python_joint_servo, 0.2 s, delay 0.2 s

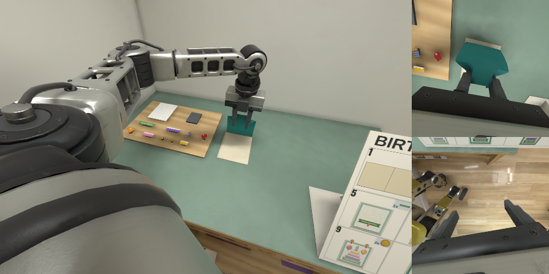R joints 130 71 -124 132 -78 85 11, 319 -271 1037, 0 0 -100, 71 -71 0, 100. L joints 79 57 -81 89 -96 89 63, 482 329 953, 0 0 -100, 52 -86 0, 33. Torso joints 446. Base. Head 49 44. Camera 94 62 1324, 47 55 -69, 75 -66 0
right.servo_j([2.277, 1.245, -2.164, 2.298, -1.360, 1.491, 0.194])
right.gripper.move(0.100)
left.servo_j([1.374, 0.998, -1.419, 1.553, -1.677, 1.553, 1.092])
left.gripper.move(0.033)
torso.move(0.446)
base.move(0.000, 0.000, 0.000)
head.move(0.855, 0.763)

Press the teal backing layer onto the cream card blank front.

left.servo_j([1.289, 1.026, -1.445, 1.640, -1.725, 1.464, 1.157])
left.gripper.move(0.025)
head.move(0.853, 0.762)
